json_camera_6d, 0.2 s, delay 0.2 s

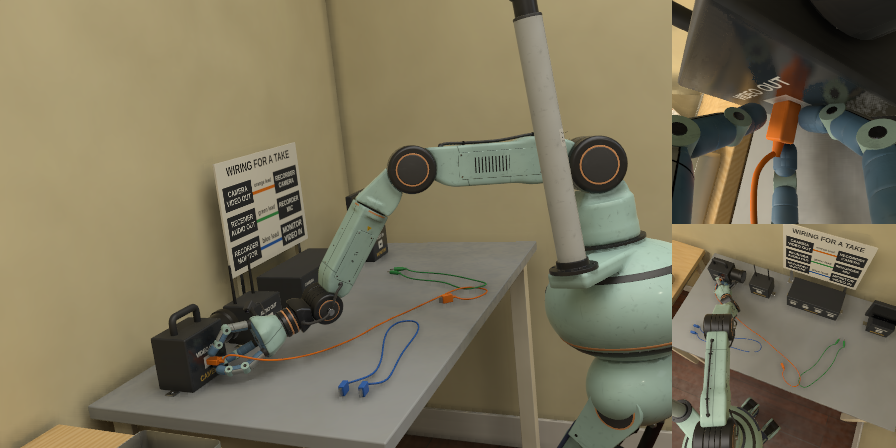R -245 285 1495, -85 45 -26, 37 88 29, 25, tips 0 -22 146, 16 11 147, -17 11 147. Base. Camera 587, -12 -97 -20
{"arm": {"position": [-0.245, 0.285, 1.495], "rotation": [-0.362, -0.153, 0.920, 0.373, 0.880, 0.294], "gripper": 0.025, "thumb": [0.000, -0.022, 0.146], "index": [0.016, 0.011, 0.147], "middle": [-0.017, 0.011, 0.147]}, "base": [0.000, 0.000, 0.000]}

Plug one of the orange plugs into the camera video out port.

{"arm": {"position": [-0.241, 0.283, 1.499], "rotation": [-0.368, -0.196, 0.909, 0.391, 0.855, 0.342], "gripper": 0.030, "thumb": [0.000, -0.022, 0.146], "index": [0.025, 0.008, 0.146], "middle": [-0.018, 0.012, 0.148]}, "base": [0.000, 0.000, 0.000]}
